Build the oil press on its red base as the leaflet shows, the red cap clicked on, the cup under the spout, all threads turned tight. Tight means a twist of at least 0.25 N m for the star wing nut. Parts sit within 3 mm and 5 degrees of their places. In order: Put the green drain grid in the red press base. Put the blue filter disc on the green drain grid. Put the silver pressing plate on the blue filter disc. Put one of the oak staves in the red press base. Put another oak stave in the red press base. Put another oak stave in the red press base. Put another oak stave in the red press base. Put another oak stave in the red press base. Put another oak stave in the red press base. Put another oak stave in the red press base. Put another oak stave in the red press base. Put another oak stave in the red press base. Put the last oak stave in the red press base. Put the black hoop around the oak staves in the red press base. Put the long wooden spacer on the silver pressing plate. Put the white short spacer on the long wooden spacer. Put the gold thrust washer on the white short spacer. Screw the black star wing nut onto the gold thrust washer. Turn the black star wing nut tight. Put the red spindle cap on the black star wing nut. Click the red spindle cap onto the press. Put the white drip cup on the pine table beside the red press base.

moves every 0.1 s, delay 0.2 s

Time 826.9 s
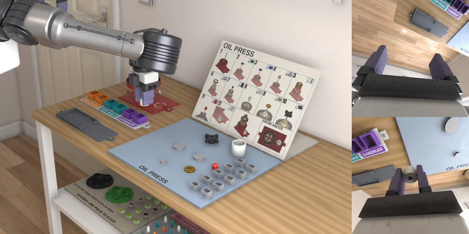C526 R480674645501600500563500422028e496610567 L400618690500600500583500444094e332582734

R497476548500493500500
R497475548500492500500
R497476548500492500500
R497477548501492500500
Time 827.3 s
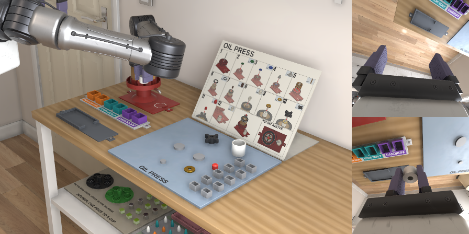C526 R479663666500600500571500430028e498619587 L400618691500600500583500444094e332582734

R497478549501492500500
R497480550500492500500e493498553
R497484552500493500500
R497488553501492499500
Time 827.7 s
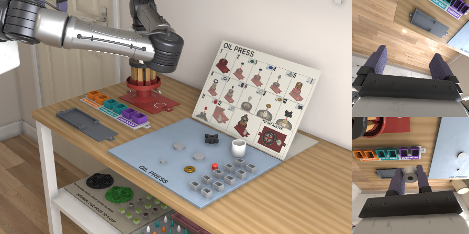C526 R477654688500600500579500439028e496620609 L400618690500600500583500444094e332582734

R497492553501492499500
R497495553500493500500
R497499549500493500500
R497503543501494499500
